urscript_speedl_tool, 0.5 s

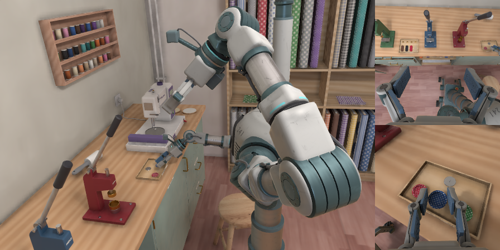R -211 830 1339, -81 55 -22, -26 1 97, 36. L -49 237 647, -65 73 21, 28 -2 96, 96. Base. Camera 881, -3 42 91, 100 7 0

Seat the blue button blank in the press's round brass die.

speedl(in_tool([0.117, -0.147, 0.051, 0.30, 0.01, -0.20]), a=5) # right
rq_move(168) # right
speedl(in_tool([0.000, 0.000, 0.000, 0.00, 0.00, 0.00]), a=5) # left
rq_move(0) # left
set_base([0.000, 0.000, 0.000])
